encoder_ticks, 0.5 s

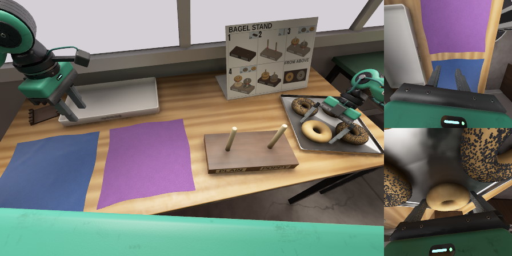R joints 82 68 -96 79 -61 91 -118, 529 -467 25, -33 44 -84, -80 -60 0, 110. L joints 76 69 -55 128 101 -110 -31, 421 328 214, -1 -1 -100, -100 1 1, 38. Torso joints 558. Base. Camera 129 3 541, 60 3 -80, 4 -100 0
2981,2817,951,2950,1356,3082,702,110,2917,2834,1422,3506,3196,795,1698,38,558,0,0,2048

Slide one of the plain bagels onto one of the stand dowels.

2982,2814,952,2947,1356,3086,699,99,2917,2834,1422,3506,3196,796,1698,38,558,0,0,2048
